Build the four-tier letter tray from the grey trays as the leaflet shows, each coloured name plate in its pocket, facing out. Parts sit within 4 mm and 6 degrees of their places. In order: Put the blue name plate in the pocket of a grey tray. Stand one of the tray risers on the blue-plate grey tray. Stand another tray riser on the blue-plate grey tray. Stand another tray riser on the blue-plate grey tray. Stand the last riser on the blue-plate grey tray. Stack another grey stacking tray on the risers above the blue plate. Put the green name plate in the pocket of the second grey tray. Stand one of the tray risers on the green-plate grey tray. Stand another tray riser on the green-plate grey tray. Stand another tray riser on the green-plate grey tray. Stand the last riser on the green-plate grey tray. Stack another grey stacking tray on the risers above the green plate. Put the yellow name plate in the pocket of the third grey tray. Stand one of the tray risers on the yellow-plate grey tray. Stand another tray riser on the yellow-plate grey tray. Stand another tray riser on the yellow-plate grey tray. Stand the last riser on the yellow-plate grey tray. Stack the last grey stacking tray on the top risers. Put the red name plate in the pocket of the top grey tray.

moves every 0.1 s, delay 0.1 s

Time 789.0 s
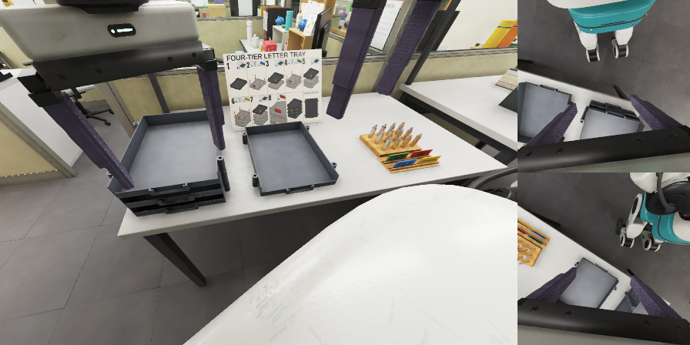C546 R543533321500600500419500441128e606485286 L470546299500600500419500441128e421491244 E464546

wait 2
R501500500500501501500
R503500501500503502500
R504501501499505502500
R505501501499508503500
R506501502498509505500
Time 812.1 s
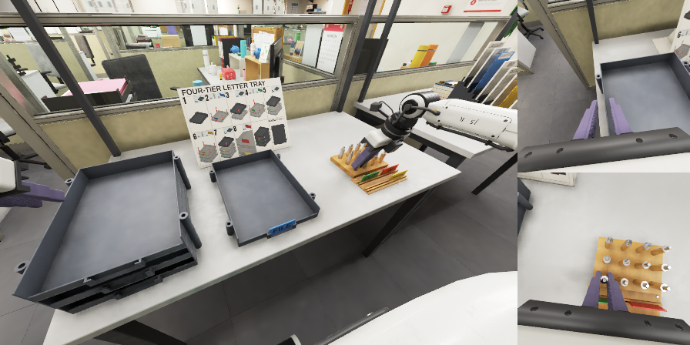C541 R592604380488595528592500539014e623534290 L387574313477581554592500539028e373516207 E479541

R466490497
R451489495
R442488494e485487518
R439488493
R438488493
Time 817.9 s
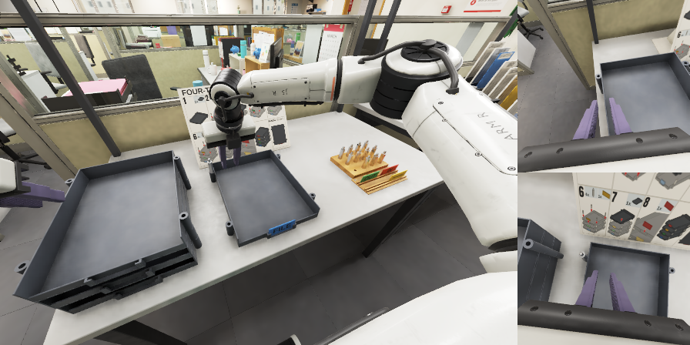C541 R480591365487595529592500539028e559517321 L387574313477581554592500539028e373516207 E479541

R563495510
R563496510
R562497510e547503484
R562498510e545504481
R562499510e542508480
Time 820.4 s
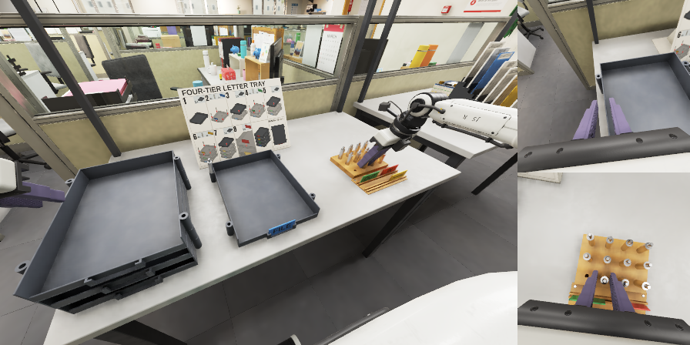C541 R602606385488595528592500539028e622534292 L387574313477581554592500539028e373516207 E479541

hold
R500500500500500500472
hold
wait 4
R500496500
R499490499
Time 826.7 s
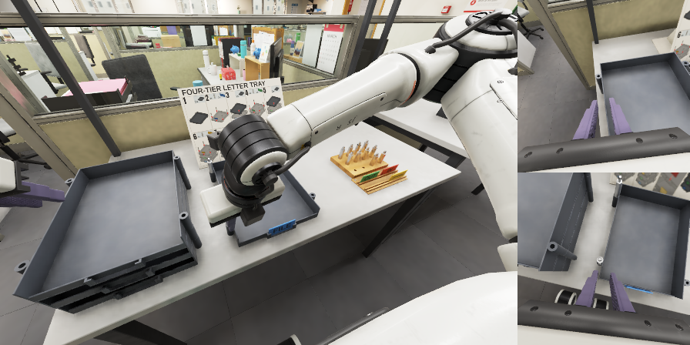C541 R490591309485595528588501547028e567510318 L387574313477581554592500539028e373516207 E479541

R543493520e555505488
R549495531500501499500e561511482
R549497537500502499500e560518479
R548498539e552520476
R548499541500501499500e547518473
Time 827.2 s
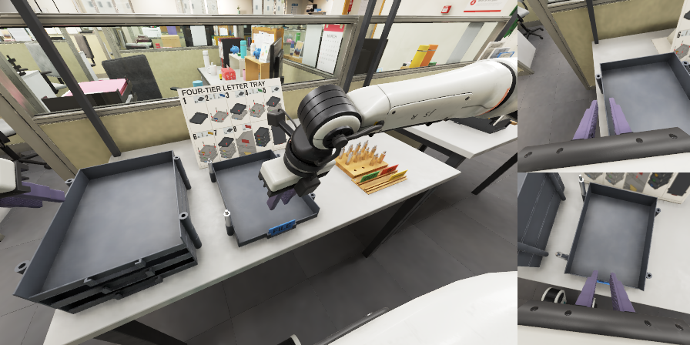C541 R515587324485595527589501545028e597516310 L387574313477581554592500539028e372516207 E479541

R547499542
R546500542501502499500
R546500543
R546500543500502499500
R546500543
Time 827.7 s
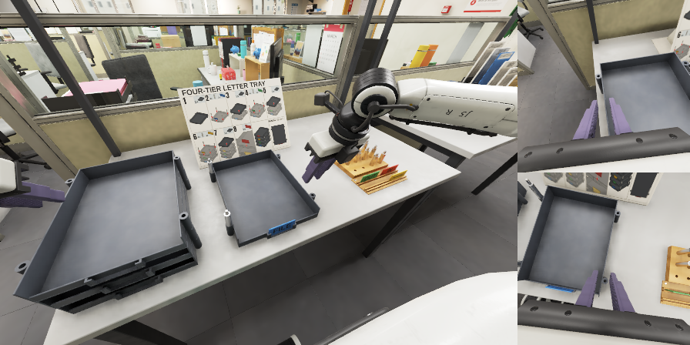C541 R541587347486595527590501543028e617526297 L387574313477581554592500539028e372516207 E479541

R545501543501501500500
R545501543501502500500
R546501543501502499500e501498498
R545501543
R545502543501501499500
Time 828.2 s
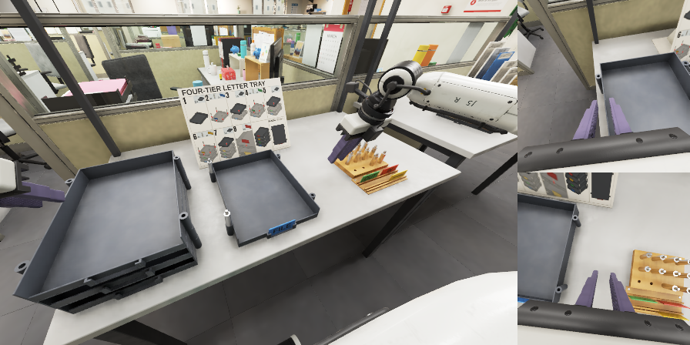C541 R567588371487595527591501541028e621529292 L387574313477581554592500539028e372516207 E479541

R542505540501502499500
R537508535
R529514526
R519521518
R510527510
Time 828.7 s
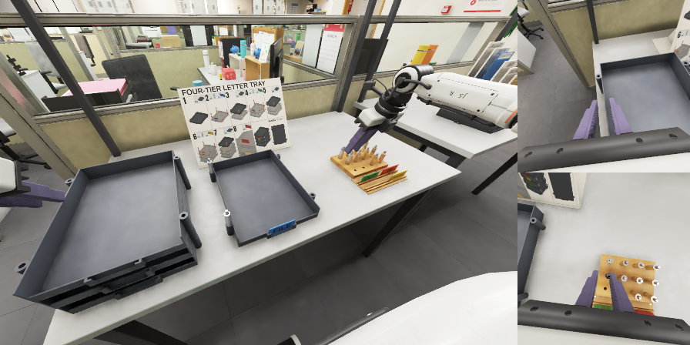C541 R587593388488595528592501540028e617529297 L387574313477581554592500539028e373516207 E479541

R503528504501501500500
R500524501
R500517500
R500510500
hold
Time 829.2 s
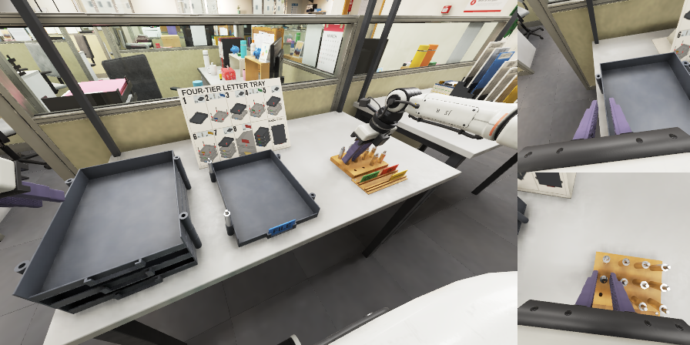C541 R589606390488595528592500539028e616533299 L387574313477581554592500539028e373516207 E479541

hold
hold
hold
hold
R499500500500500500472
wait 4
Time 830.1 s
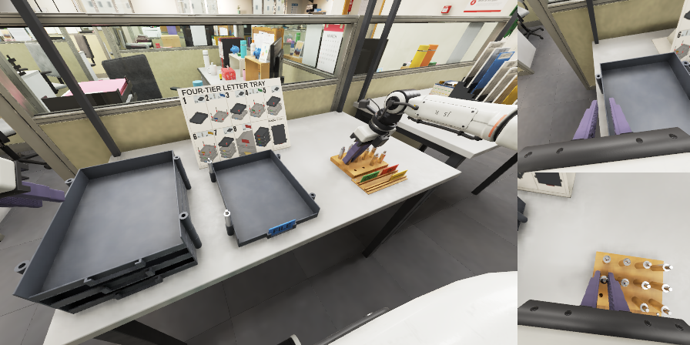C541 R588606390488595529592500539015e616533299 L387574313477581554592500539028e373516207 E479541

hold
R500496500
R500490500
R496483500
R490478501
R478477501e493490507
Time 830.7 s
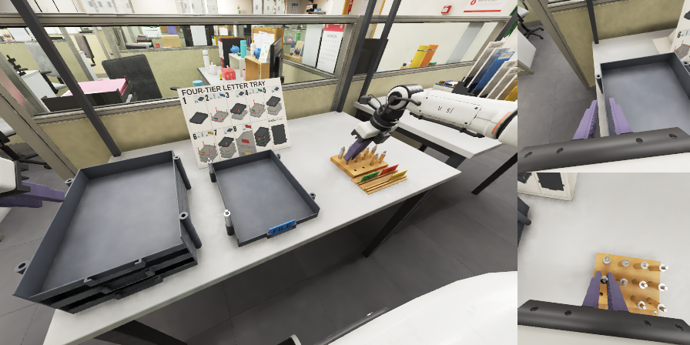C541 R588602390488595529592500539014e616532298 L387574313477581554592500539028e372516207 E479541

R465480501e490488508
R454485501e485489513
R446490501e479490518
R440494501e475492520
R439496502e472490519
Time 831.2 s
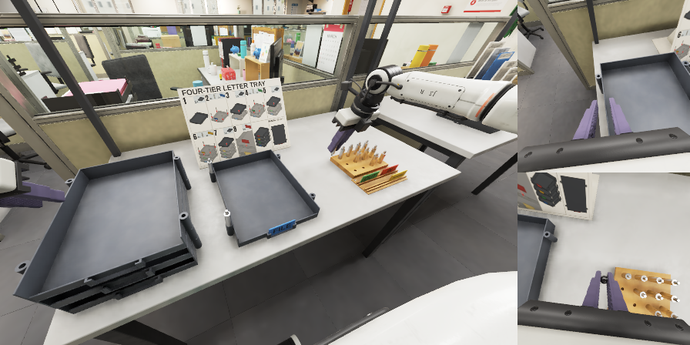C541 R567592391488595528592500539014e609526304 L387574313477581554592500539028e372516207 E479541

R440497502e469491519
R440496501
R444496501
R451495502
R462498501
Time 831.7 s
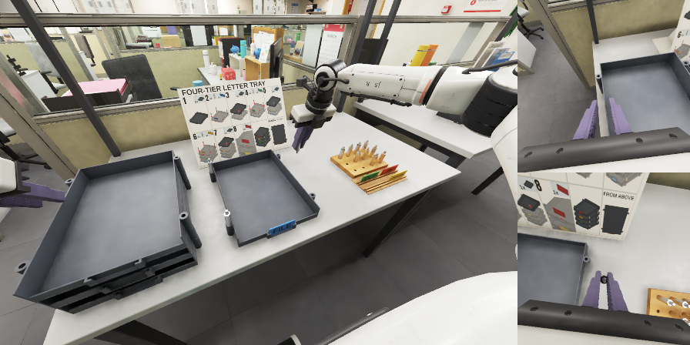C541 R534590391488595528592500539014e591522315 L387574313477581554592500539028e373516207 E479541

R475502500
R486506500
R495510500
R499510500
hold
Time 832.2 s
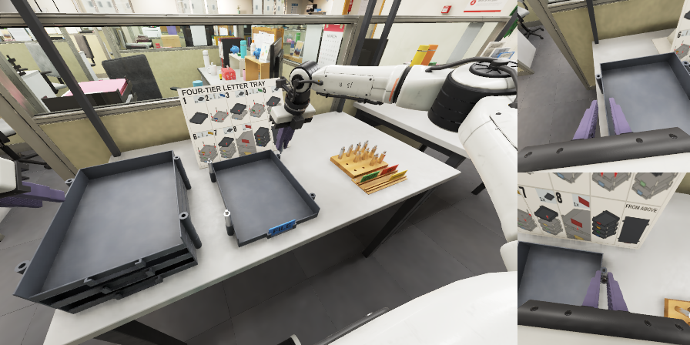C541 R521592391488595528592500539014e582523319 L387574313477581554592500539028e373516207 E479541

hold
hold
hold
hold
R497500507
R495501512
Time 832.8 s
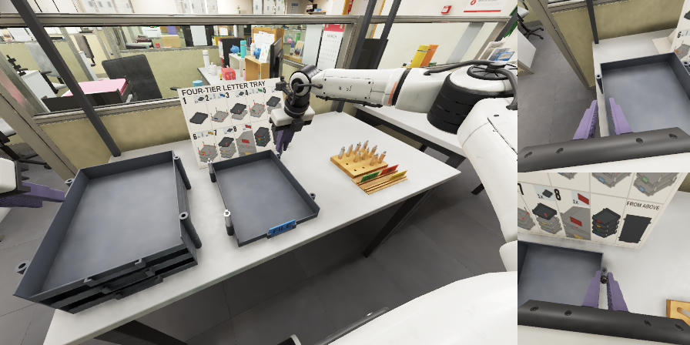C541 R521593392488595529592500539014e582523319 L387574313477581554592500539028e372516207 E479541

R495504510
R497506506
R499507503
R500508501
R500509500
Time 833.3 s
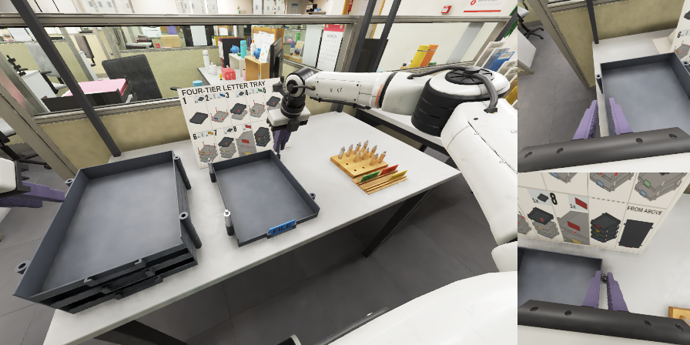C541 R519596396488595528592500539014e577525320 L387574313477581554592500539028e373516207 E479541

R500510500
R500507500
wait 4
R500500500500500500514
hold
hold
hold
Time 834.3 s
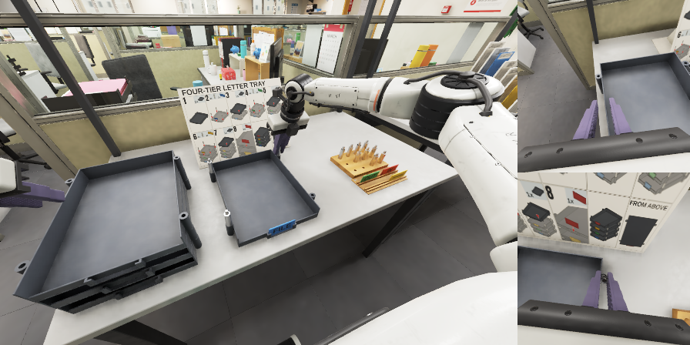C541 R519599396488595529592500539014e577527321 L387574313477581554592500539028e372516207 E479541

hold
hold
R502497497
R504492491
R509487485
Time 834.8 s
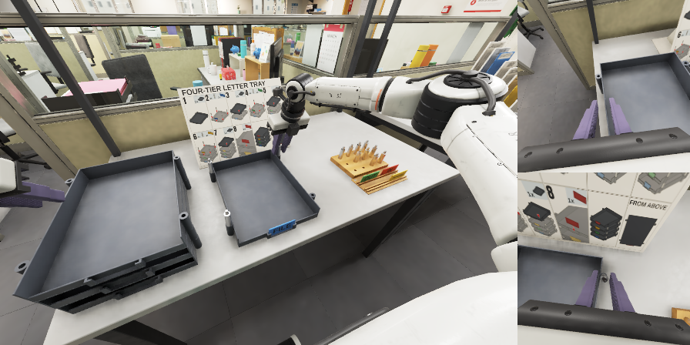C541 R520598395488595529592500539028e578526320 L387574313477581554592500539028e373516207 E479541

R514484482e523488490
R523484486e526489488
R536486495
R547489502
R554490504
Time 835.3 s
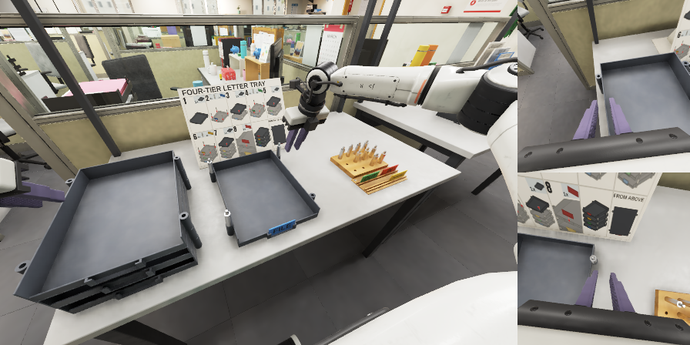C541 R534590389488595529592500539028e591522315 L387574313477581554592500539028e373516207 E479541

R558492505
R560495505
R560497505
R559498504
R559500505e516503487
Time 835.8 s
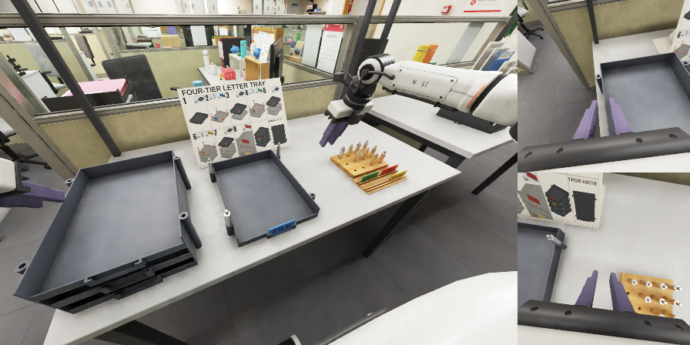C541 R566587392487595529592500539028e607525306 L387574313477581554592500539028e372516207 E479541

R558503505
R552506504
R543510503
R531516503
R520525502
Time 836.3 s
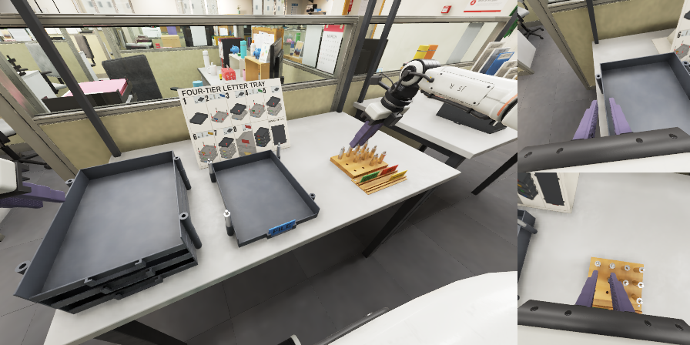C541 R594591394487595529592501539028e614528300 L387574313477581554592500539028e372516207 E479541

R511530501
R505529500
R501523500
R499515500
R499508500
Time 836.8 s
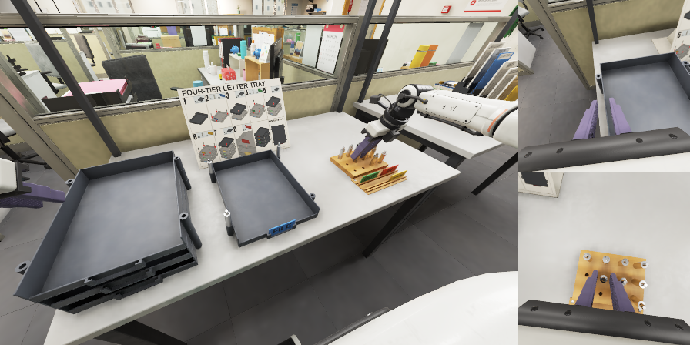C541 R598605394488595528592500539028e614533300 L387574313477581554592500539028e372516207 E479541

hold
R500501500
hold
hold
hold
R500500500500500500472
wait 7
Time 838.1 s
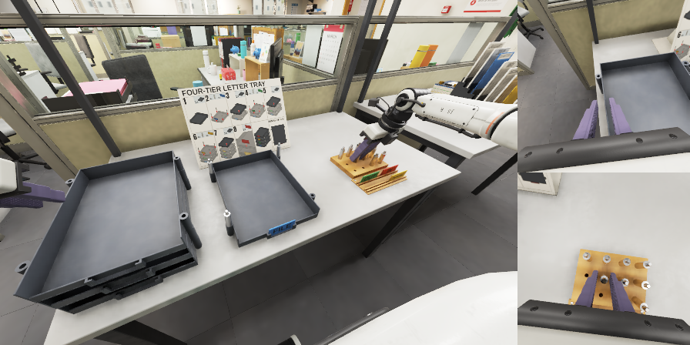C541 R598606394488595529592500539028e614534301 L387574313477581554592500539028e372516207 E479541

hold
hold
R500496500
R499489500
R494486495
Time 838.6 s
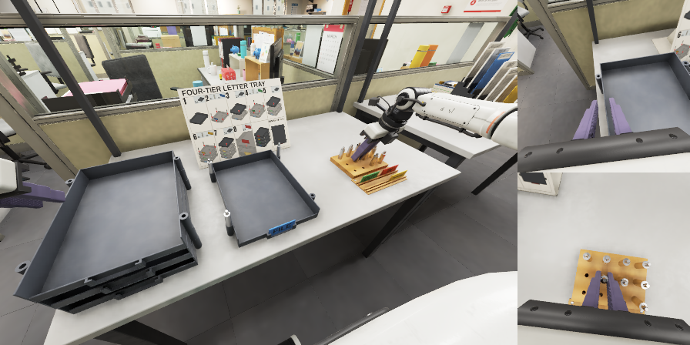C541 R598605394488595529592500539014e614534300 L387574313477581554592500539028e372516207 E479541

R486489486
R476491474
R465490463
R458490457
R455491455
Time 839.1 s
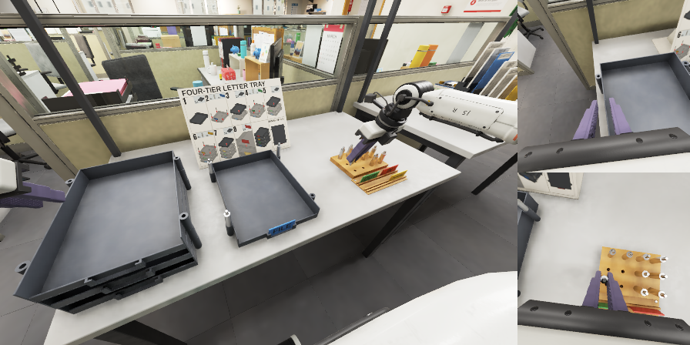C541 R585599381488595530592499539014e621533293 L387574313477581554592500539028e372516207 E479541

R454492454
R455492454
R455492454
R455492454e498494501
R457491456e495490506
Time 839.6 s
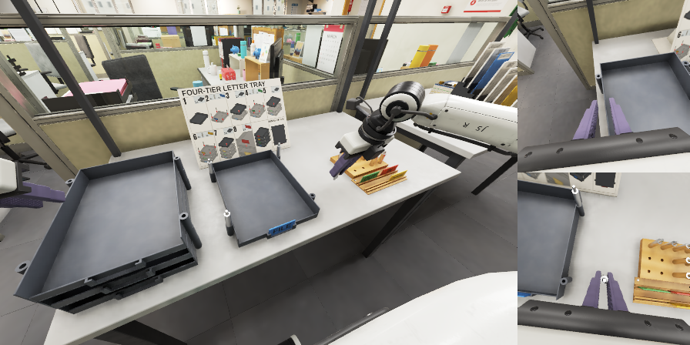C541 R560594356488595530592499539014e625534287 L387574313477581554592500539028e372516207 E479541

R462489461
R471492470
R480497480
R488503489
R495509495
